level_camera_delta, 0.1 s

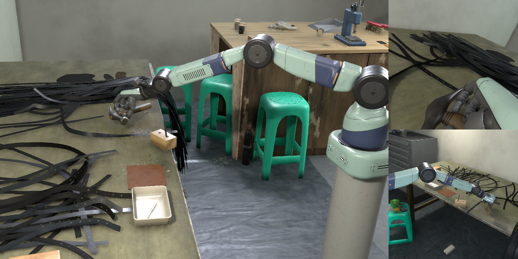R -269 721 1704, -41 90 -16, -69 -20 69, 11, tips 18 27 108, 19 62 108, 7 44 66, -10 40 59, -21 40 54. Camera 767, 1 41 91, 100 -3 0

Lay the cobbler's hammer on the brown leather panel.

R514452461494490512489t502526484i504476483m500500497r500501499l500500499
